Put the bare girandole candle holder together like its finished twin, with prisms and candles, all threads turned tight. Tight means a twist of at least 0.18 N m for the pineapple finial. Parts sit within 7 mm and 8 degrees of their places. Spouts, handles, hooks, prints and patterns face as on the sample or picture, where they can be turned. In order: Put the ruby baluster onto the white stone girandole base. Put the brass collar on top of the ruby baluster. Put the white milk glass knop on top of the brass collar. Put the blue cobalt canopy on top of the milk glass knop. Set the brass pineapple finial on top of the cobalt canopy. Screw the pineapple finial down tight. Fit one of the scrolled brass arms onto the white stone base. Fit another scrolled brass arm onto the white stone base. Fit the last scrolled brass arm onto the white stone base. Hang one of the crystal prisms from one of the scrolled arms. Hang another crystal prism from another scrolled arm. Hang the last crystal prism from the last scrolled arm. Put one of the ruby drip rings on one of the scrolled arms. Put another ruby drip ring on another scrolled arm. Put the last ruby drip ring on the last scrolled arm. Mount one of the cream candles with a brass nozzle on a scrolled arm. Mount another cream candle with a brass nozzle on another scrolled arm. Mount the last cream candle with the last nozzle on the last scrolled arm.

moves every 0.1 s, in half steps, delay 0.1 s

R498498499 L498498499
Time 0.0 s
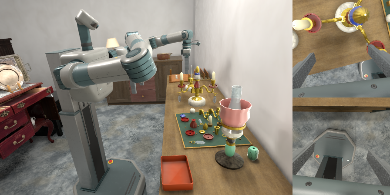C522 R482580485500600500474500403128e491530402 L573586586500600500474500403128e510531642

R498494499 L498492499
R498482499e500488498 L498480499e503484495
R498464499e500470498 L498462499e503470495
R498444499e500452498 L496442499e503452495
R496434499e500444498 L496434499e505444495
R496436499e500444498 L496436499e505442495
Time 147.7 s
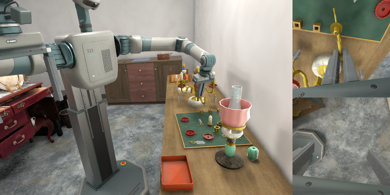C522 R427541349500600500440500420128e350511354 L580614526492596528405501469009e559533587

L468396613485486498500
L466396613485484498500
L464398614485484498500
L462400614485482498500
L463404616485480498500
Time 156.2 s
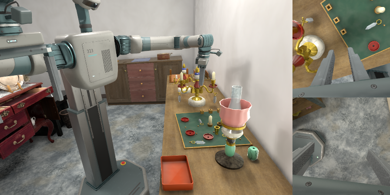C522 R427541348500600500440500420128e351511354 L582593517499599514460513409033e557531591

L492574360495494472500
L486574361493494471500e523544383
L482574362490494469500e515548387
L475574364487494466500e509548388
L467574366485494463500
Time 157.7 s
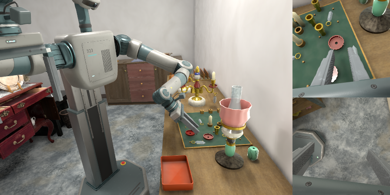C522 R426541348500600500440500420128e351511354 L556632447568572490480506402033e554568527

L449516469484500477500
hold
hold
hold
hold
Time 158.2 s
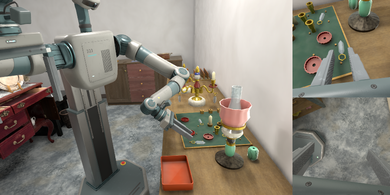C522 R427541348500600500440500420128e351511353 L548635442577562485480500402033e547576518

L499498502
hold
hold
hold
L501500506
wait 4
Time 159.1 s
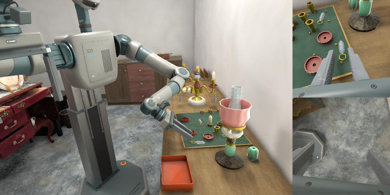C522 R427541348500600500440500420128e351511354 L548635442577562485480500402033e547576518

L516512498500502500500
L536524495
L553538491
L560544491e504498509
L551540491
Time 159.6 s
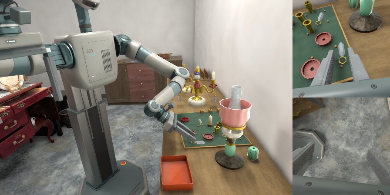C522 R426541348500600500440500420128e351511354 L552638441577562484480500402033e547576520

L540530494
L524518496500502500500
hold
hold
hold
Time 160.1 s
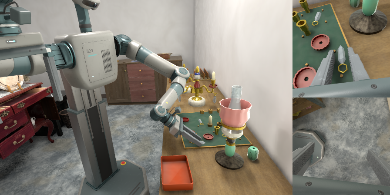C522 R427541348500600500440500420128e351511354 L559644439577562484479500402033e547576521

hold
L501498504500500500467
hold
hold
hold
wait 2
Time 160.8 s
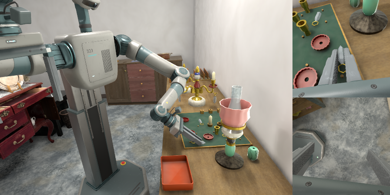C522 R427541348500600500440500420128e351511354 L559644440577562484479501402015e548576521

L499470502
L501444504
L519412512500500502500e530452513
L541400525501500504500e543434531
L572402542504500507500e553420557
L597416558507502513500e556418583
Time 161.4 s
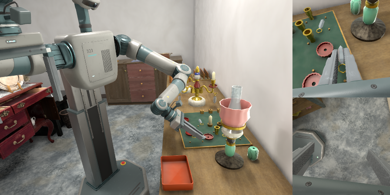C522 R426541348500600500440500420128e351511354 L561634441576563484479500402015e551571523

L612432571508502515500e552420601
L620442577508504517500e545422608
L621448581506504517500e538422610
L620450586506504517500
L617454591507502519500
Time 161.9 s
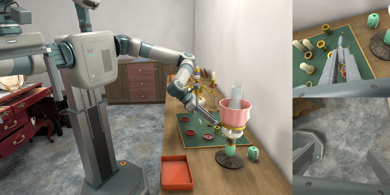C522 R427541348500600500440500420128e351511354 L579622451571569486477503403015e561555541

L614456595509502518500
L611458600509504518500e508436599
L608460605509504518500
L604462612509504520500
L599464618507504521500
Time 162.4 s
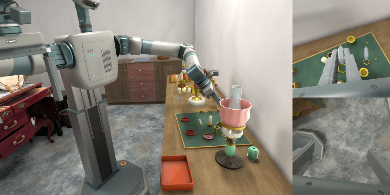C522 R427541348500600500440500420128e350511354 L604613471560579488474506404015e564543562

L594464621507504521500
L588464624507506521500e487458580
L581464628509506520500e486462569
L574464634509506520500e485460565
L565464638509504520500
